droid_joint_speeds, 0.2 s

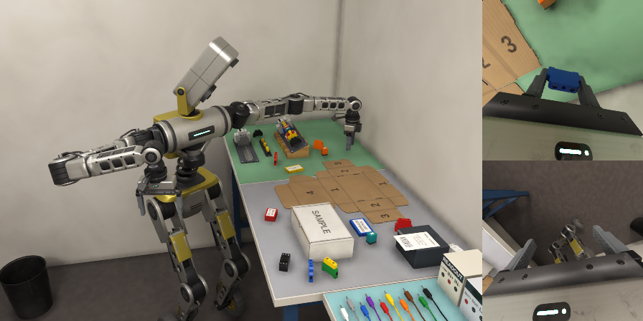R joints 107 79 -90 130 -76 101 -86, 311 -301 175, 0 0 -100, -67 -74 0, 110. L joints 57 86 -62 30 93 -85 -33, 230 769 56, 0 0 -100, -41 91 0, 55. Torso joints 399. Base. Camera 1369 -790 896, -71 55 -44, 63 78 -4

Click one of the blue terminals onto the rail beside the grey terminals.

[0.00, -0.01, 0.00, 0.00, 0.00, 0.00, 0.00, 0.00, 0.47, 0.37, 0.40, 0.76, -0.62, -0.67, 0.34, 0.59, 0.000, 0.000, 0.000, 0.00]
